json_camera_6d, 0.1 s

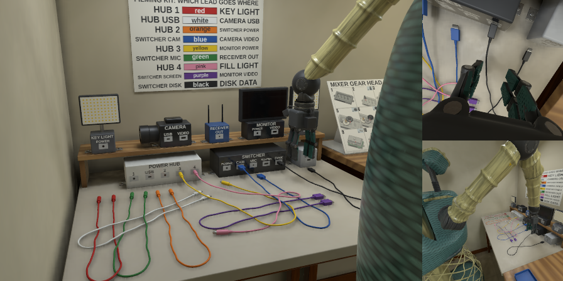R 299 41 1119, 0 96 27, 95 -9 29, 50. Base. Camera 431, -1 -97 -26
{"arm": {"position": [0.299, 0.041, 1.119], "rotation": [-0.307, -0.259, 0.916, 0.952, -0.086, 0.294], "gripper": 0.050}, "base": [0.000, 0.000, 0.000]}

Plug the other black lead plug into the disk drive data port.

{"arm": {"position": [0.342, 0.040, 1.140], "rotation": [-0.320, -0.247, 0.915, 0.947, -0.089, 0.307], "gripper": 0.050}, "base": [0.000, 0.000, 0.001]}
